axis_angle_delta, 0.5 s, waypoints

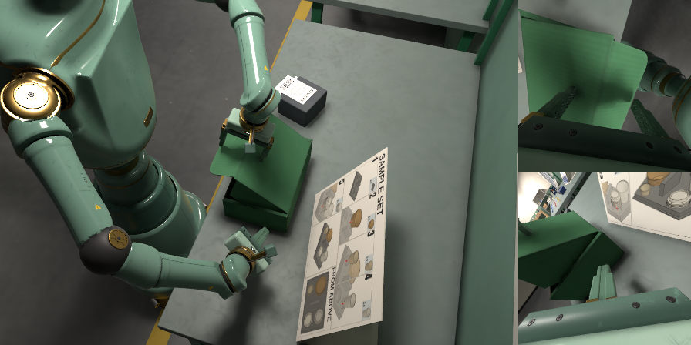R 499 -227 72, 24 83 -50, 73 -50 -47, 0. L 417 -57 193, -24 3 -97, -96 13 24, 101. Base. Camera 599 -761 1155, -11 55 -83, 99 17 -2

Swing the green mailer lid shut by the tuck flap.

right position: 9.3 3.4 -0.4; rotation: -0.75 -0.62 0.25 22.0
left position: 0.0 0.1 -0.1; rotation: 0.21 -0.98 -0.03 0.4; gripper: 9.7
base: 0.0 0.0 0.0
